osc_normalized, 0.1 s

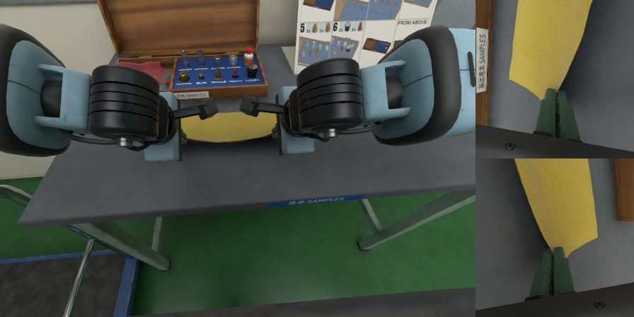R 536 -116 35, 55 5 -83, 83 0 55, 2. L 536 99 33, 54 -5 -84, -84 1 -54, 2. Base. Head -4 53. Camera 230 -5 357, 60 -4 -80, -7 -100 0

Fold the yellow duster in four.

[0.000, 0.000, -0.002, 0.000, 0.000, 0.000, 0.60, -0.001, 0.001, -0.003, 0.000, 0.000, 0.000, 0.60, 0.000, 0.000, 0.000, 0.000, 0.000]
